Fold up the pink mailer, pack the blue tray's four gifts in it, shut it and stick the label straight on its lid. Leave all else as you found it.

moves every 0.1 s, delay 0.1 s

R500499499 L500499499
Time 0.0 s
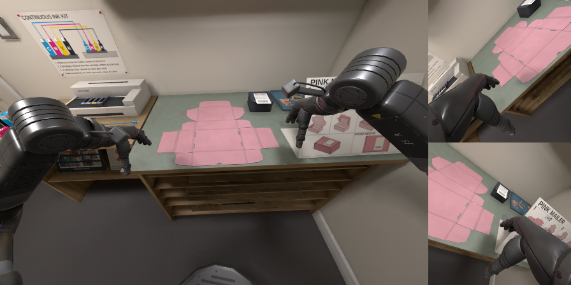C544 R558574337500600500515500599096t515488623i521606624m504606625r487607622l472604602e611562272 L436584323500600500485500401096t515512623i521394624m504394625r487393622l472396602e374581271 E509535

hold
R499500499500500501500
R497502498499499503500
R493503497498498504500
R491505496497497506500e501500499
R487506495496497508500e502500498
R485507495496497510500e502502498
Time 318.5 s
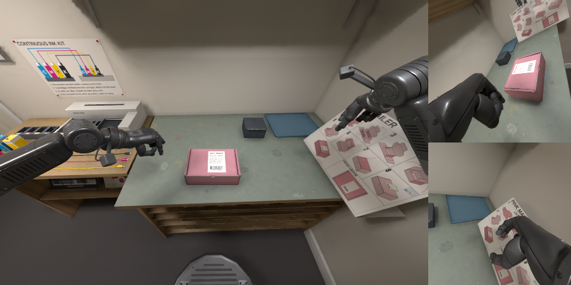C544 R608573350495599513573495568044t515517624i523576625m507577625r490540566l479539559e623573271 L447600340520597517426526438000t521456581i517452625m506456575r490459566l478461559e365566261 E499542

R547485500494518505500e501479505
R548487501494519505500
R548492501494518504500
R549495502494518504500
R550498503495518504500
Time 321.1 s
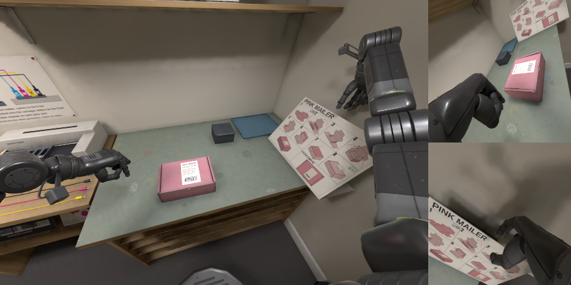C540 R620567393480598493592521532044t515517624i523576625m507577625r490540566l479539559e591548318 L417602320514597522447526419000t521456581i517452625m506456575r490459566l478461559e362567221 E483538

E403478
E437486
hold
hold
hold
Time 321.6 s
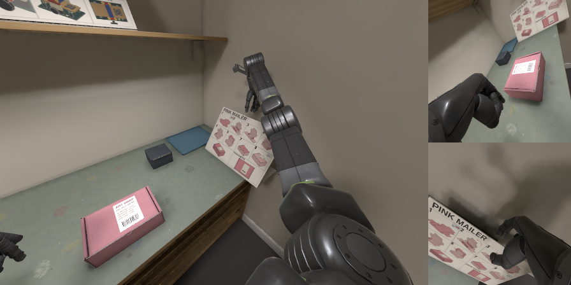C535 R545570428484598486572521566044t515517624i523576625m507577625r490540566l479539559e548550348 L388604280504597526483526405000t521456581i517452625m506456575r490459566l478461559e377569167 E459533

hold
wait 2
R504511500500501500500
R508523501500502500500
R507526501
R503522500
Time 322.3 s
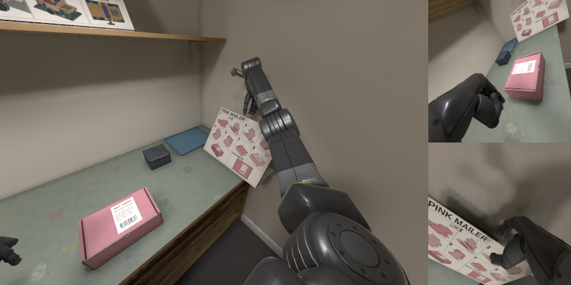C534 R545574429484598486572521565044t515517624i523576625m507577625r490540566l479539559e549553348 L388604279504597526484526405000t521456581i517452625m506456575r490459566l478461559e377569166 E459533

R500520498
R500518498
R500511498
hold
hold
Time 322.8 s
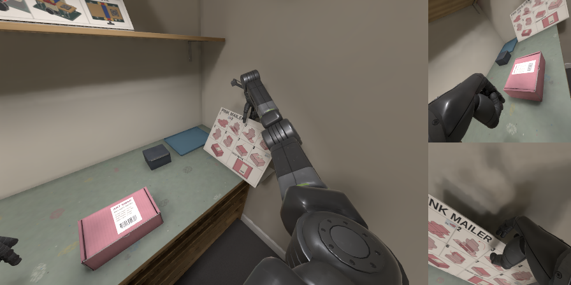C534 R545585429484598486573521565044t515517624i523576625m507577625r490540566l479539559e553560348 L388604279504597526484526405000t521456581i517452625m506456575r490459566l478461559e377569166 E459533

hold
Re504495500
hold
Re508491499
Re509490498
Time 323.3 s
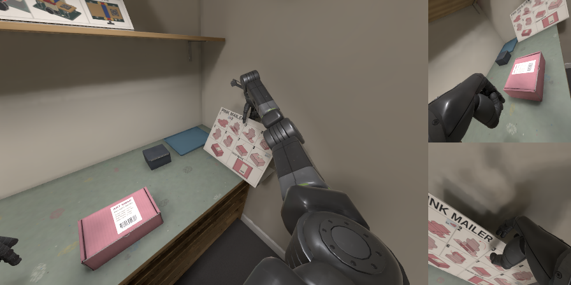C534 R545585429484598486573521565044t515517624i523576625m507577625r490540566l479539559e554559348 L388604279504597526484526405000t521456581i517452625m506456575r490459566l478461559e377569166 E459533

Re508490498
R500498499e506491498
Re505491498
Re505491498
Re504490499
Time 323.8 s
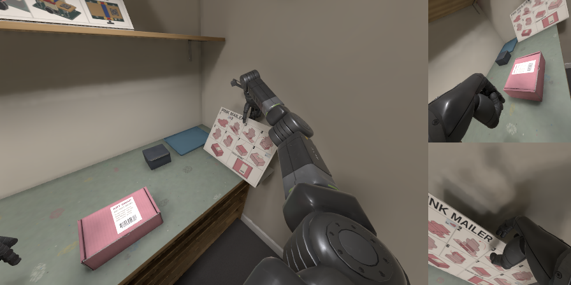C534 R545585429484598486573521565044t515517624i523576625m507577625r490540566l479539559e558554347 L388604279504597526484526405000t521456581i517452625m506456575r490459566l478461559e377569166 E459533

Re505489498
R500498499
hold
hold
hold
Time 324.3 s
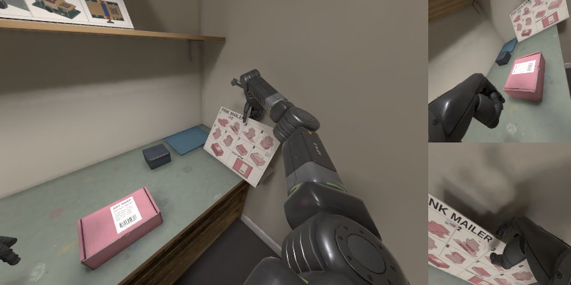C535 R546584429484598486573522565044t515517624i523576625m507577625r490540566l479539559e559550346 L388603279504597526484526405000t521456581i517452625m506456575r490459566l478461559e377569166 E459533

Rt500504500i500496500m500496500
Rt500505500i500495500m500495500
Ri500495500
Rt500504500i500495500m500495500
Rt500503500i500495500m500495500
Rt500503500i500495500
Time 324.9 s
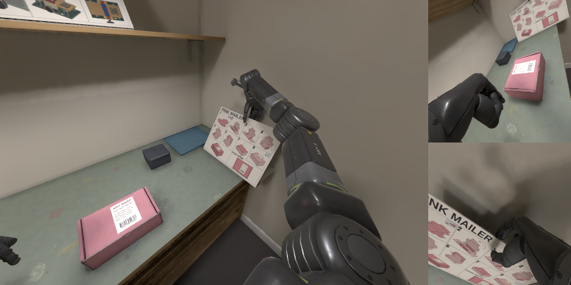C535 R546584429484598486573522565032t515523624i523569625m507570625r490540566l479539559e559550346 L388603279504597526484526405000t521456581i517452625m506456575r490459566l478461559e377569166 E459533

Rt500503500i500495500m500495500
Rt500503500i500495500m500495500
Rt500504500i500495500
Rt500504500i500495500m500495500
Rt500504500i500495500m500495500
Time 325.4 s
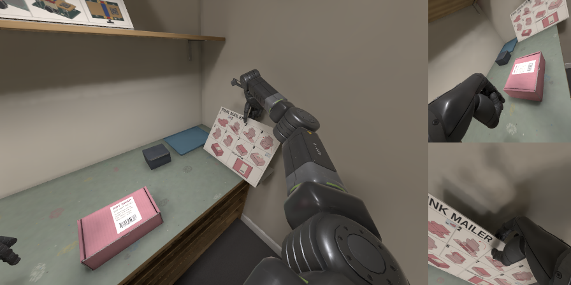C535 R546584429484598486573522565020t515527624i523561626m506563625r490540566l479539559e559550346 L388603279504597526484526405000t521456581i517452625m506456575r490459566l478461559e377569166 E459533

Rt500504500i500495500m500495500
Rt500504500i500494500m500495500
Rt500504500i500494500m500495500
Rt500504500i500494500m500495500
Rt500504500m500495500
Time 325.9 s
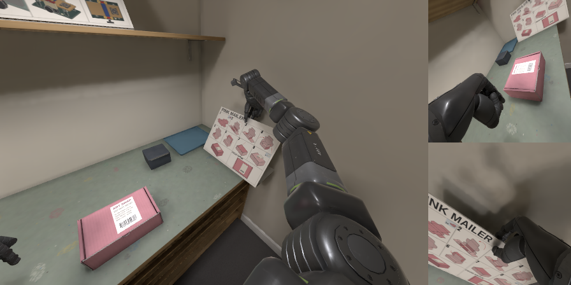C535 R546584429484598486573522565006t515533624i523553626m507555625r490540566l479539559e559550346 L388603279504597526484526405000t521456581i517452625m506456575r490459566l478461559e377569166 E459533

Rt500504500m500496500
Rt500502500i500497499m500499500
Rt501515495i497489496m499494496r500500498l500500499
Rt503528487i495483492m498488492r500500497l500500497
R498497496t505535481i494480490m498484490
R492492491r500500497l501501497
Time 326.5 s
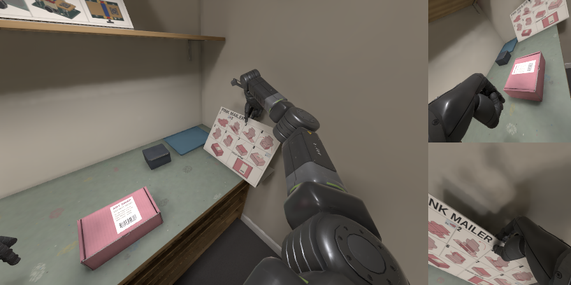C535 R546584429484598486573522565000t515537624i524550626m505550624r490540564l479539558e559550346 L388603279504597526484526405000t521456581i517452625m506456575r490459566l478461559e377569166 E459533

R486488485t505534482r500500497l501501498
R482486483i494480491l501501498
R482486483r500500497l500500498
R482487483
R485487485t504534482m498486492r500501497l500500498
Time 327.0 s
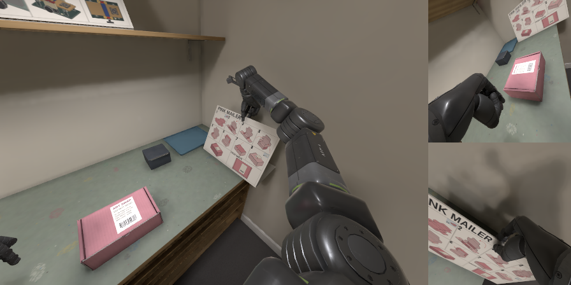C535 R539580423484598486573521565000t515538624i523549625m506550624r490540560l479540554e562550345 L388603279504597526484526405000t521456581i517452625m506456575r490459566l478461559e377569166 E459533

R491481490
R497477496
R500483498r499501498l500501499
hold
hold
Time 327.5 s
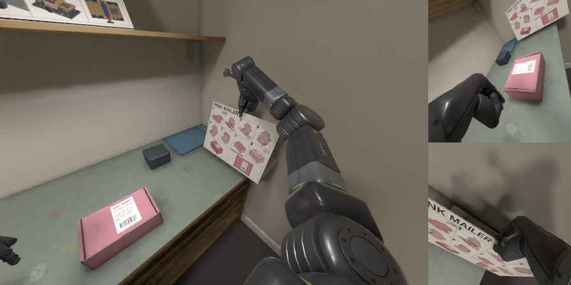C535 R535572419484598486573521565000t515538624i523549625m507550624r490541557l479540552e561548345 L388603279504597526484526405000t521456581i517452625m506456575r490459566l478461559e377569166 E459533

R498497496500497500500
R495495491500493500500i495482491r500502499l500501499
R491494487500489500500
R489494486500486500500
R487495484500484500500
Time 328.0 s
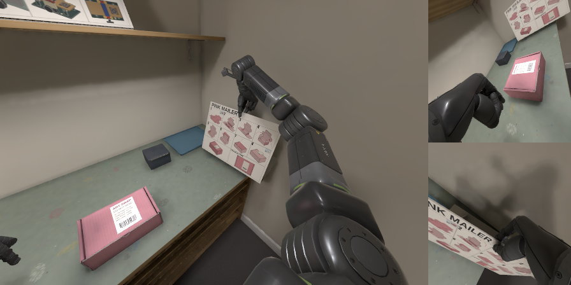C535 R533571416486598484567521571000t515538624i523549625m507550624r490543556l478542551e563548344 L388603279504597526484526405000t521456581i517452625m506456575r490459566l478461559e377569166 E459533

R484496482500483500500e513501496
R484497481500484501500e512501495
R484498482500484501500e510501496
R485498482500483500500
R486497483500483500500
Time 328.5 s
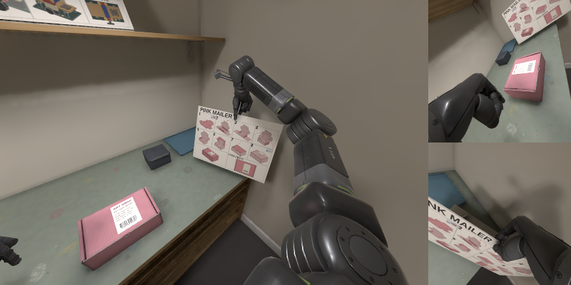C534 R525571408490598481543521588000t515538624i523549625m507550624r490543556l478542551e569550343 L388604279504597526484526405000t521456581i517452625m506456575r490459566l478461559e377569166 E459533

R488498485500483500500
R489498486500483501500
R490497487499483501500
R492497489499484500500
R493498490500484500500
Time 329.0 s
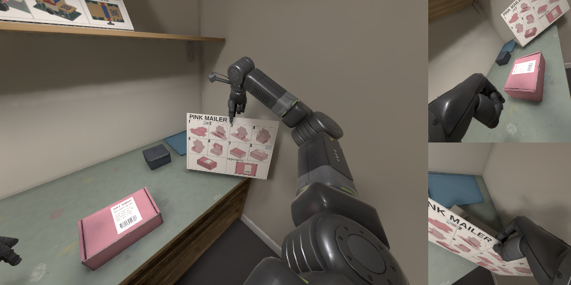C534 R519571401496598479515521597000t515538624i523549625m507550624r490543556l478542551e573551341 L388604279504597526484526405000t521456581i517452625m506456575r490459566l478461559e377569166 E459533

R494498491500483500500
R496497493500483501500
R497497494500484501500
R499498495500484500500
R500498496500483500500
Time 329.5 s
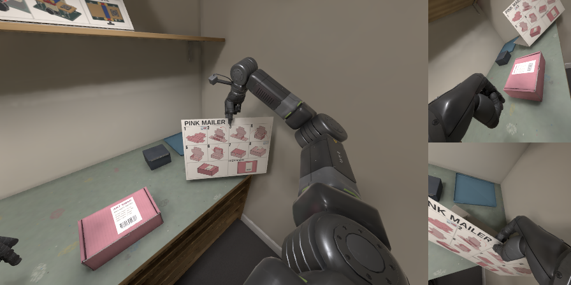C534 R516571397503598479485521597000t515538624i523549625m507550624r490543556l478542551e575552340 L388604279504597526484526405000t521456581i517452625m506456575r490459566l478461559e377569166 E459533

R502499498500483500500
R504500500500484500500
R505501501500484500500
R506501502500484501500m498487492
R507501503500484501500
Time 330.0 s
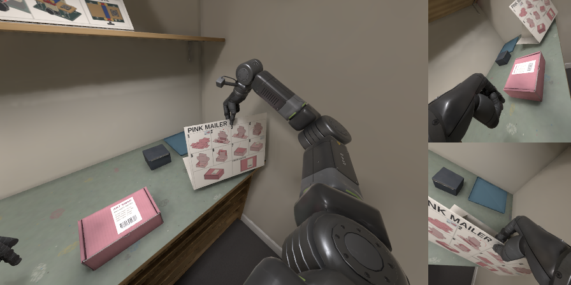C534 R518572397509598481457521588000t515538624i523549625m507550624r490543556l478542551e578553339 L388604279504597526484526405000t521456581i517452625m506456575r490459566l478461559e377569166 E459533

R507502503500485500500
R506502502500487500500
R505502501501491500500
R503500500501495500500
hold
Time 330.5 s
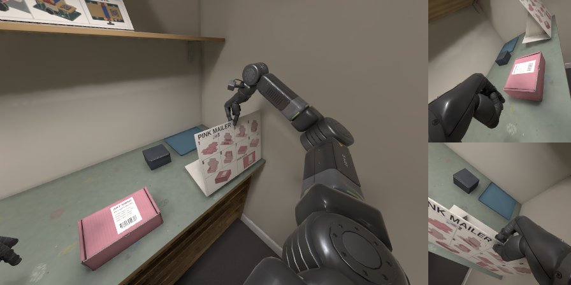C534 R521574399513598484437520575000t515538624i523549625m506550624r490543556l478542551e579554338 L388604279504597526484526405000t521456581i517452625m506456575r490459566l478461559e377569166 E459533

hold
hold
R500498498
R500499498
R502504500
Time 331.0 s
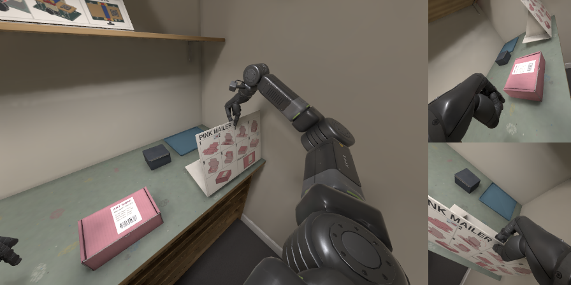C534 R522574399513598485436520574000t515538624i523549625m506550624r490543556l478542551e579554338 L388604279504597526484526405000t521456581i517452625m506456575r490459566l478461559e377569166 E459533

R502510502
R500511503
R497509504
R491507509t503535481m499488493e492499505
R486509513e485497509
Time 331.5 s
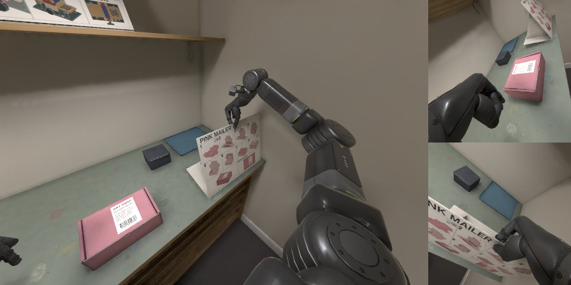C534 R522579401513598485436520574000t515538624i523549625m506550624r490543556l478542551e580555338 L387604279504597526484526405000t521456581i517452625m506456575r490459566l478461559e377569166 E459533

R484511516499500499500
R485512515
R487511513
R489510511
R492510509
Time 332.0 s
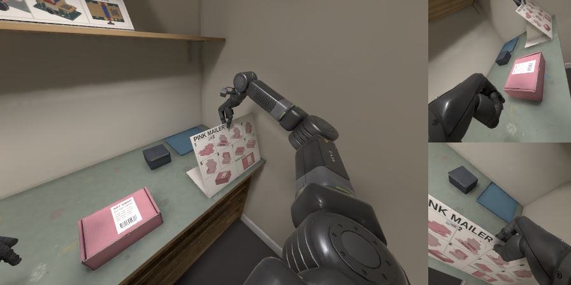C534 R514583408513598484436521574000t514538623i523550625m504550624r490543556l478542551e571554342 L388604279504597526484526405000t521456581i517452625m506456575r490459566l478461559e377569166 E459533

R494509506
R497506503
hold
hold
hold
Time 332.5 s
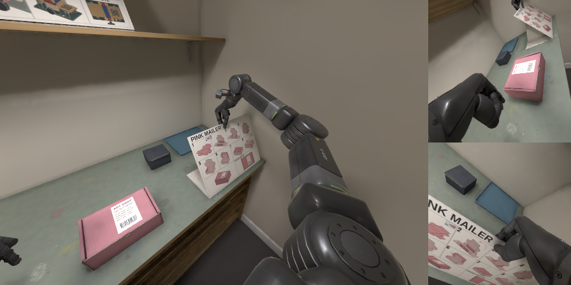C534 R511585412514598484436521574000t514538623i523550626m504551624r490543556l478542551e566555344 L388604279504597526484526405000t521456581i517452625m506456575r490459566l478461559e377569167 E459533

R501503499t503526489i496485493m501488494
Rt501509497i499495498m501496498
Rt500499500i501500500m499500500
Rt500499500i501501500m496501500
Rt500499500i500502500m498502500
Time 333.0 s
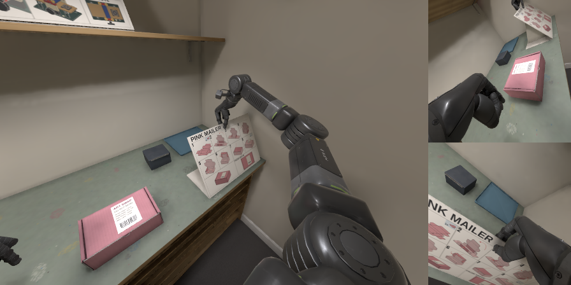C534 R511585412514598484436521574000t514536624i524551626m505552625r490543556l478542551e566555344 L388604279504597526484526405000t521456581i517452625m506456575r490459566l478461559e377569167 E459533

Rt500499500i500503500m499503500
Rt500496500i500508500m499506500r500499501l500499501
Rt501489500i500514500m500512500r500499502l501497503
Rt501482500i500517500m501517500r500498506l500499504
Rt501483500i500518500m502518500r500499504l501498504
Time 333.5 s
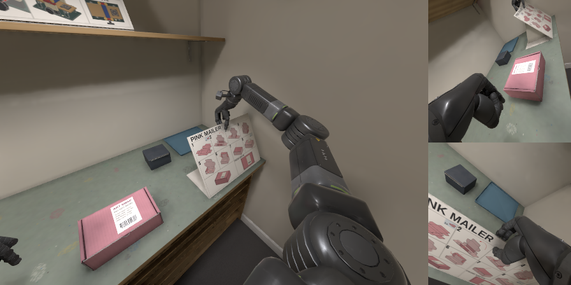C534 R511586412513598484436521574018t514528624i524562626m503561625r490542557l478540552e567555344 L388604279504597526484526405000t521456581i517452625m506456575r490459566l478461559e377569166 E459533

Rt500492500m502512500r500499506l501499506
Rr500499505l501499504
hold
Rl500500501
Rr500500501l500500501
R500496499
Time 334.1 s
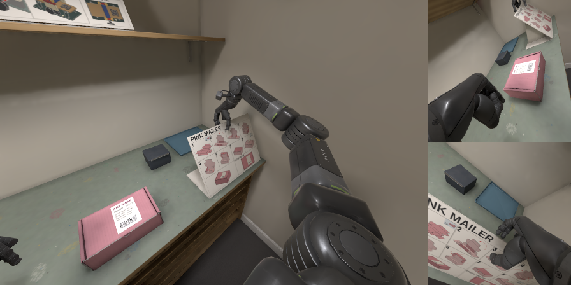C534 R511586412513598484436521574044t515517624i524577626m505576625r490540565l479539559e567555344 L388604279504597526484526405000t521456581i517452625m506456575r490459566l478461559e377569166 E459533

R500490499m501500501
R500472499
R500457497m501500500
R502454486
R504461473
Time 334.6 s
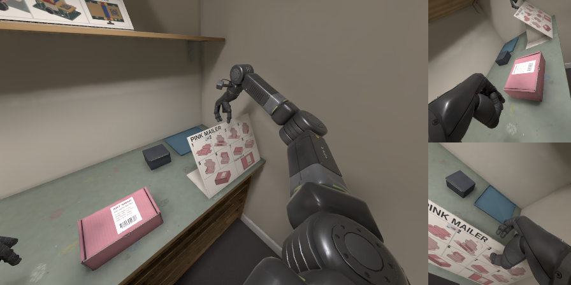C534 R511574411513598484436521574044t515517624i524577626m507576625r490540566l479539559e564552344 L388604279504597526484526405000t521456581i517452625m506456575r490459566l478461559e377569166 E459533

R506475460e525497490
R507488451e532501484
R508495447
R508497447
R507496447
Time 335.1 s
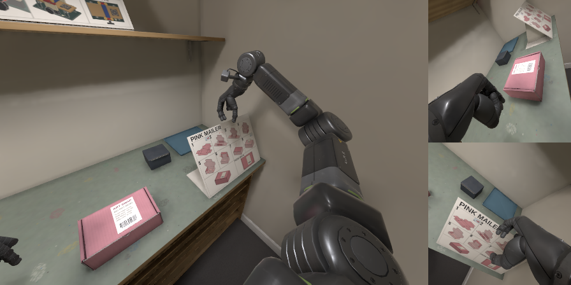C534 R515565389513598485436520574044t515517624i524577626m507576625r490540566l479539559e577550339 L388604279504597526484526405000t521456581i517452625m506456575r490459566l478461559e377569166 E459533

R506496447
R506496447
R506496450
R504498468
R501499487
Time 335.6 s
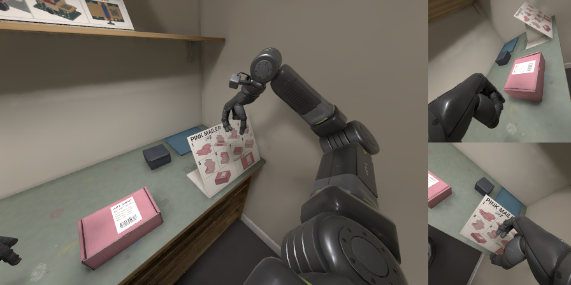C534 R518563363513598485436520574044t515517624i524577626m507576625r490540566l479539559e589553331 L388604279504597526484526405000t521456581i517452625m506456575r490459566l478461559e377569167 E459533

hold
hold
hold
R500499500
hold
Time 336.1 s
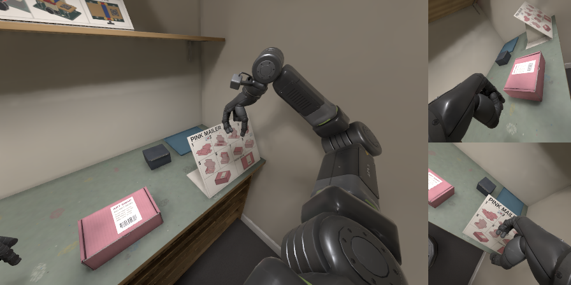C534 R518563362513598484436521574044t515517624i524577626m507576625r490540566l479539559e590553330 L388604279504597526484526405000t521456581i517452625m506456575r490459566l478461559e377569166 E459533

hold
hold
hold
hold
hold
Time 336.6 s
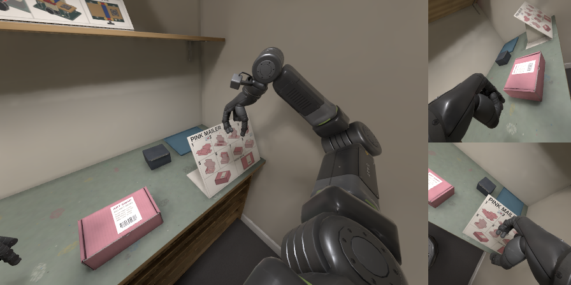C534 R518563362513598484436521574044t515517624i524577626m507576625r490540566l479539559e590553331 L388604279504597526484526405000t521456581i517452625m506456575r490459566l478461559e377569167 E459533

hold
hold
hold
hold
hold
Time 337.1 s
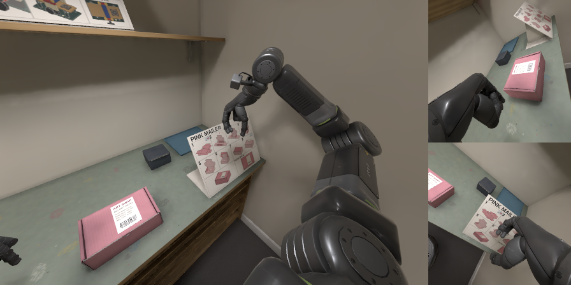C534 R518563362513598484436521574044t515517624i524577626m507576625r490540566l479539559e590553331 L388604279504597526484526405000t521456581i517452625m506456575r490459566l478461559e377569167 E459533

done
